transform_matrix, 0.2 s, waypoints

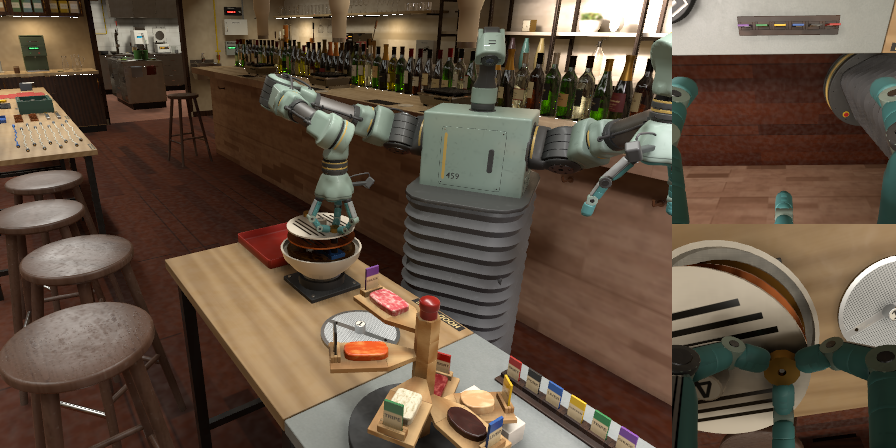R 409 -244 954, 0 0 -100, 95 31 0, 22, tips 0 -21 132, 16 9 131, -16 9 131. L 527 364 1141, 0 0 -100, 0 -100 0, 142, tips 0 82 147, 71 -41 147, -71 -41 147. Base. Camera 1375 259 1411, -82 -43 -37, -46 89 0
right matrix: -0.308 0.951 0.000 0.409 0.951 0.308 -0.003 -0.244 -0.003 -0.001 -1.000 0.954; gripper: 0.022; thumb: 0.000 -0.021 0.132; index: 0.016 0.009 0.131; middle: -0.016 0.009 0.131
left matrix: 1.000 0.001 -0.002 0.527 0.001 -1.000 -0.002 0.364 -0.002 0.002 -1.000 1.141; gripper: 0.142; thumb: 0.000 0.082 0.147; index: 0.071 -0.041 0.147; middle: -0.071 -0.041 0.147
base: 0.000 0.000 0.000

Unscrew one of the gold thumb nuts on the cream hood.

right matrix: 0.122 0.992 -0.004 0.409 0.992 -0.123 -0.003 -0.244 -0.004 -0.004 -1.000 0.960; gripper: 0.028; thumb: 0.000 -0.025 0.132; index: 0.020 0.010 0.132; middle: -0.019 0.010 0.131
left matrix: 1.000 0.001 -0.002 0.526 0.001 -1.000 -0.002 0.365 -0.002 0.002 -1.000 1.140
